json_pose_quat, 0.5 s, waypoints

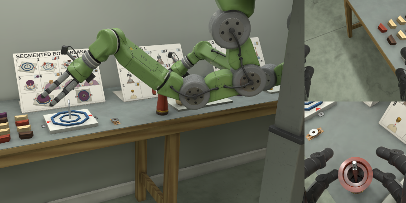R 608 70 144, 55 50 -67, 67 -74 0, 61, tips 18 -39 147, 18 38 146, -18 33 146, -18 -33 145. L 407 636 255, 43 61 -67, 82 -58 0, 126, tips 18 74 147, 18 -74 147, -18 -74 147, -18 74 147. Base. Camera -634 949 603, 78 -52 -34, -55 -83 2
{"right": {"position": [0.608, 0.070, 0.144], "rotation": [0.148, -0.852, -0.330, -0.380], "gripper": 0.061, "thumb": [0.018, -0.039, 0.147], "index": [0.018, 0.038, 0.146], "middle": [-0.018, 0.033, 0.146], "ring": [-0.018, -0.033, 0.145]}, "left": {"position": [0.407, 0.636, 0.255], "rotation": [0.189, -0.811, -0.420, -0.361], "gripper": 0.126, "thumb": [0.018, 0.074, 0.147], "index": [0.018, -0.074, 0.147], "middle": [-0.018, -0.074, 0.147], "ring": [-0.018, 0.074, 0.147]}, "base": [0.000, 0.000, 0.000]}

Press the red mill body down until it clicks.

{"right": {"position": [0.608, 0.069, 0.144], "rotation": [0.148, -0.852, -0.330, -0.379], "gripper": 0.064, "thumb": [0.018, -0.040, 0.146], "index": [0.018, 0.040, 0.146], "middle": [-0.018, 0.039, 0.146], "ring": [-0.018, -0.040, 0.147]}, "left": {"position": [0.406, 0.636, 0.255]}}
